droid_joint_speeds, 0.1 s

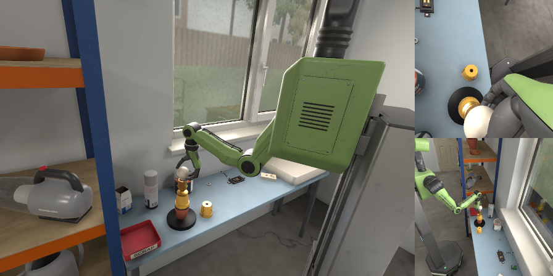R joints 20 0 90 -110 160, 528 -172 292, 56 21 -80, -75 -28 -60, 55, tips 15 10 124, 21 80 125, 4 80 125, -13 75 122. Torso joints 937. Base. Camera 55 555 812, 42 -83 -36, -88 -47 7

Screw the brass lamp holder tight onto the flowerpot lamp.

[0.07, 0.11, -0.08, 0.01, -1.72, 0.34, 0.000, 0.000, 0.000, 0.000, 0.000, 0.000, 0.000, 0.000, 0.000, 0.000, 0.009, 0.000, 0.000, 0.000, 0.000, 0.00]
